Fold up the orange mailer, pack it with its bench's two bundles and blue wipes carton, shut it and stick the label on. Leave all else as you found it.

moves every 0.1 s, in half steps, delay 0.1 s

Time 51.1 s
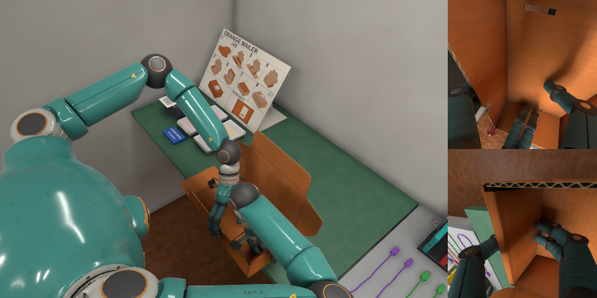C545 R533703352533594487442531576038t500474644i512531647m488527646e546635293 L507705375503590457574527562081t500544644i512447647m488446646e454611437

Ri500494499m500496500
Rt500502500i500494499m500496500
Rt500502500m500496500
Ri500494500
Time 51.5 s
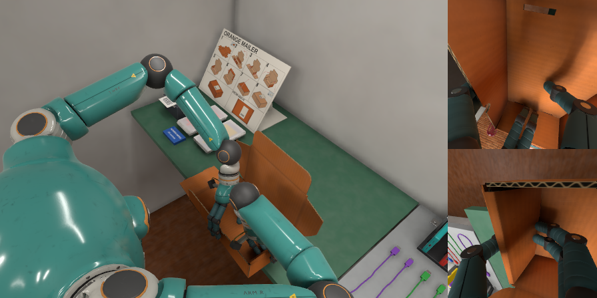C545 R533703352533594487442531576033t500477644i512528646m488524646e546635293 L507705375503590457574527562081t500544644i512447647m488446646e454611437

Rt500502500m500496500
Ri500494499m500496499
R504500499505500505500t500503499m500496499
R505500497514500512500t500504499i500494499m500496499
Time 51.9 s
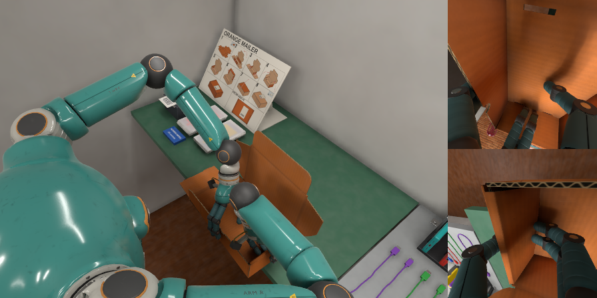C545 R533703352532594487442530576029t500478645i512526646m488522646e546635293 L507705375503590457574527562081t500544644i512447647m488446646e454611437

R507500495518500515500t500505499m500496499
R507500495518500513500i500494499m500495499
R507500495518500513500t500504499i500492498m500493499
R507500495518500515500t500505499i500491498m500492498
